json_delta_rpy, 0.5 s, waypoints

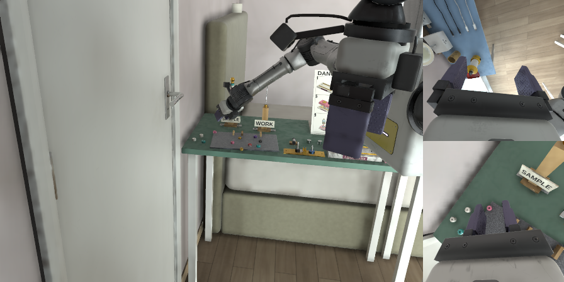R 361 -766 91, 37 -63 -68, -86 -50 0, 34. L 342 431 451, 6 0 -100, -63 -77 -4, 94. Camera 544 833 598, -8 -93 -36, -100 8 2

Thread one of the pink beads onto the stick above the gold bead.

{"right": {"position": {"x": 32.9, "y": -14.9, "z": -38.6}, "rotation": {"roll": 0.0, "pitch": -0.1, "yaw": 3.5}}, "left": {"position": {"x": -0.3, "y": 0.3, "z": 0.0}}}
